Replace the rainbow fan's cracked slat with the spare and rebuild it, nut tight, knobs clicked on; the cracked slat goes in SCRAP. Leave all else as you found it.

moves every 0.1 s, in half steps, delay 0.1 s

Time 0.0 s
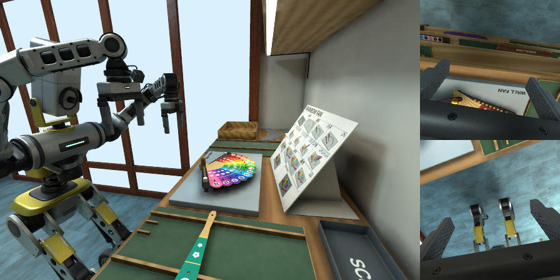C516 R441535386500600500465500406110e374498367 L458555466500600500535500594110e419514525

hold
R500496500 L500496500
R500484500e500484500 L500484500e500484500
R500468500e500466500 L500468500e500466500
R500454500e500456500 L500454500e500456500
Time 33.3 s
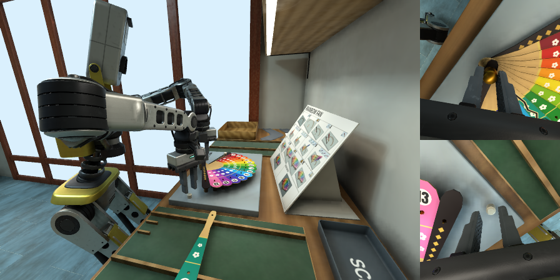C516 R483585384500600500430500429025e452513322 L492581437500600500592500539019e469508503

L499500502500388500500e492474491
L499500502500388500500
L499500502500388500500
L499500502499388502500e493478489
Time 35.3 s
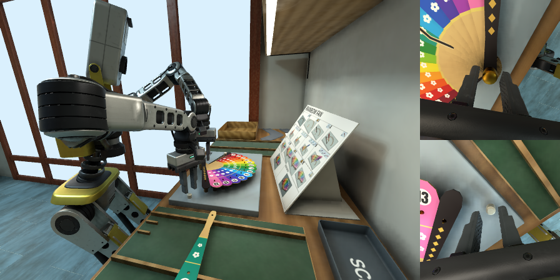C516 R483585384500600500430500429025e452513322 L492581437500600500405500530030e463493494

L500500500500610500500
L500500500500610500500e513526519
L500500500500612500500
L500500500500612500500
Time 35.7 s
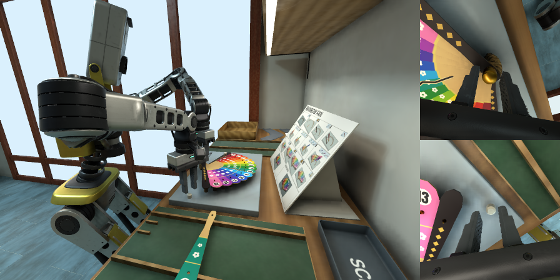C516 R483585384500600500430500429025e452513322 L492581437500600500457500590030e466498499

L500502500500612500500e510524513
L500500500500612500500
L500500500500612500500
L500500500500612500500e506520508
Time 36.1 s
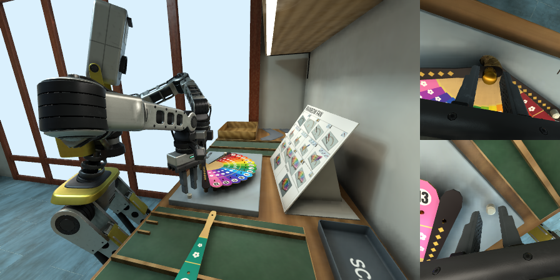C516 R483585384500600500429500429025e452513322 L492581437500600499537501593030e468504502

L500500500501612498500
L500500500501612498500
L500500500500612500500e506520505
L500500500500610500500
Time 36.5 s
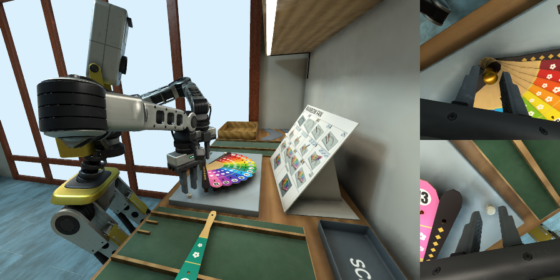C516 R483585384500600500430500429025e452513322 L492581437500600500593500536030e469508503

L500500500500610500500
L500502500500612500500e505516504
L502500501500612500500
L500500500501612498500
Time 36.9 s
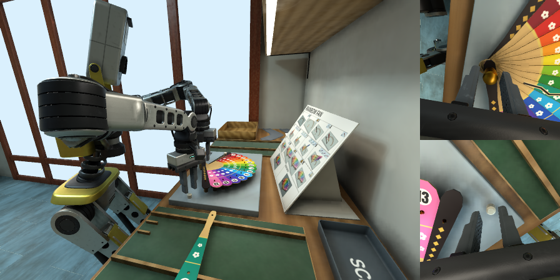C516 R483585384500600500430500429025e452513322 L492581437500600500590500457030e470512505

L500500500501612498500e503514503
L500500500500612500500
L501500498500612500500e502510501
L500500500500612500500
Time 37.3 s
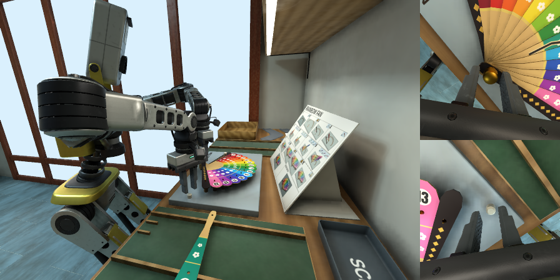C516 R483585384500600500429500429025e452513322 L492581437500600500530500404030e471515505

L498500499500612500500
L500500500500612500500e503512500
L500500500500612500500
L500500500500612500500e502510501
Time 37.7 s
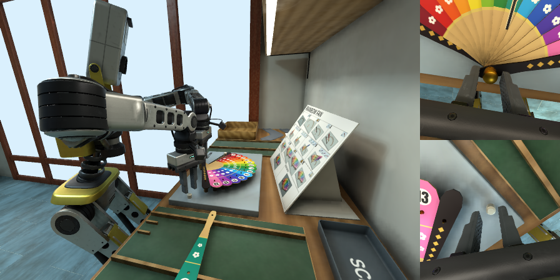C516 R483585384500600500430500429025e452513322 L492581437500600500450500413030e471518506

L500502500500604500500
L500500500500566500500
L500500500500524500500
hold
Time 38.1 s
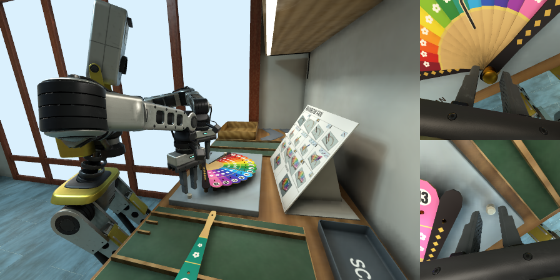C516 R483585384500600500430500429025e452513322 L492581437500600500415500448030e471520506

hold
L500500500500454500470e498490499
L500500500500410500500
L500500500500390500500
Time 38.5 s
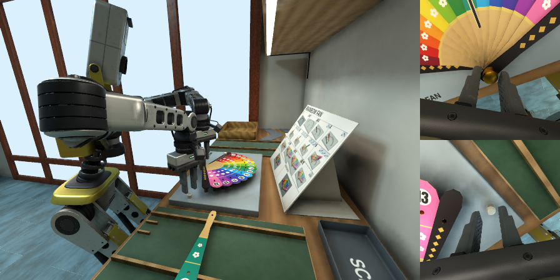C516 R483585384500600500429500429025e452513322 L492581437500600500435500424020e471518506

L500498500500388500500e497486500
L500498500500388500500
L500498500500388500500e497482497
L500498500500388500500
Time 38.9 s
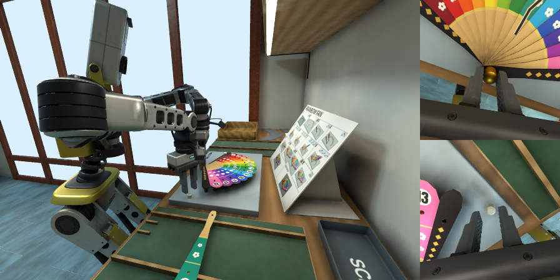C516 R483585384500600500429500429025e452513322 L492581437500600500512500401019e471516505

L500498500500388500500
L500498500500388500500e497484497
L500498500500388500500
L500498500500388500500e495480496
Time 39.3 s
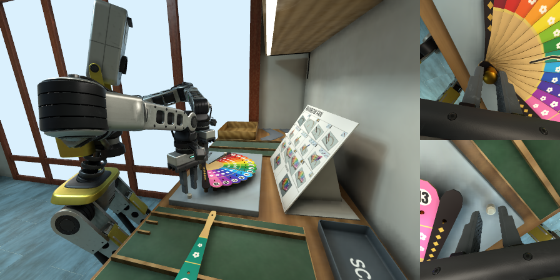C516 R483585384500600500430500429025e452513322 L492581437500600500581500441019e470513504

L500498500500388500500
L499498502500388500500e494480498
L499498502500388500500
L499498502500388500500e494478495
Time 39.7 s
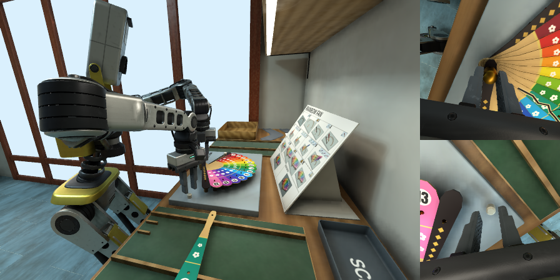C516 R483585384500600500430500429025e452513322 L492581437500600500598500519019e469509503

L499496502500388500500
L499496502500388500500e494476492
L499496502500388500500
L499496502500388500500e492476491
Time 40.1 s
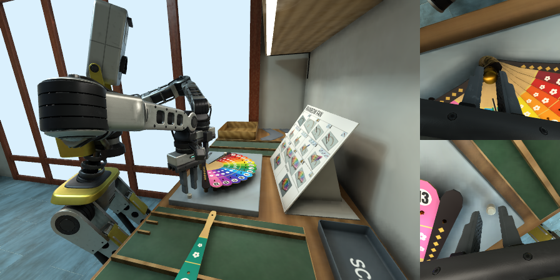C516 R483585384500600500430500429025e452513322 L492581437500600500553500585019e468505502

L499496502500388500500
L499496502500388500500e490474487
L499496502499388502500
L499496502499388502500e489472485
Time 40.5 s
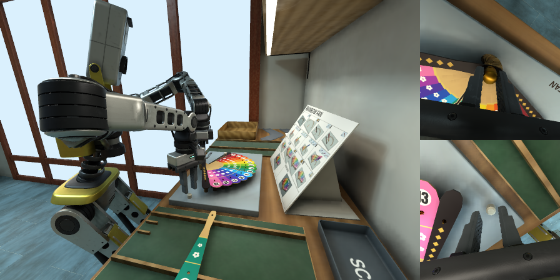C516 R483585384500600500430500429025e452513322 L492581437500600500473500596019e466500500

L499496502500388500500
L500496500500388500500
L500496500500388500500e486470480
L500496500500388500500
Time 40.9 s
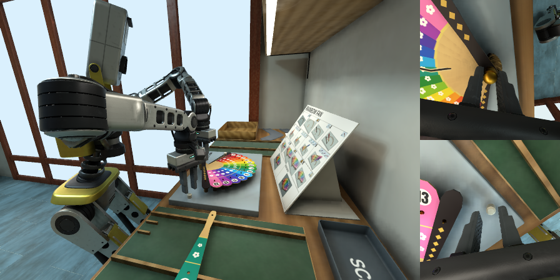C516 R483585385500600500430500429025e452513322 L492580437500600500411500546019e464494496

L500498500500396500500
L500500500500434500500e489482485
L500500500500476500500
hold
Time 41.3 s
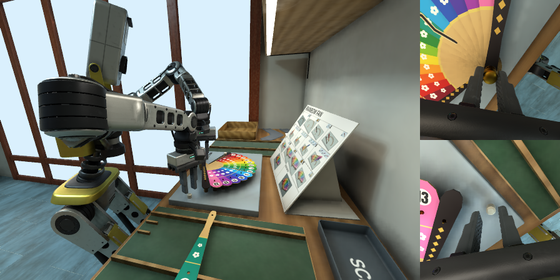C516 R483585384500600500430500429025e452513322 L492580437500600500400500498019e462490493

hold
L500496500
L500490500
L500480500
L500472500
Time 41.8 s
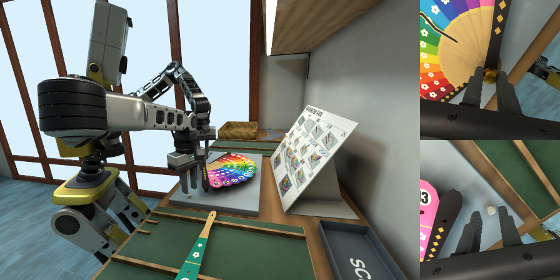C516 R483585384500600500430500429025e452513322 L492579437500600500400500498019e461489493

L500468500
L500470500
L500482500
hold
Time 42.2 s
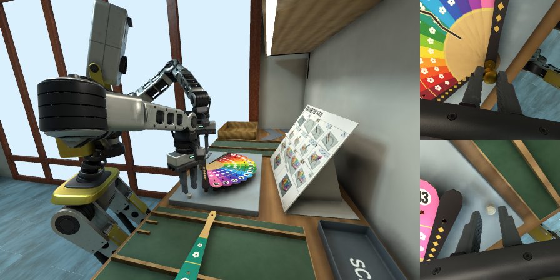C516 R483585384500600500430500429025e452513322 L492572437500600500400500498019e460487494

hold
R500480503 L504500519
R501460511 L510498540
R506452536 L517498564e491496545
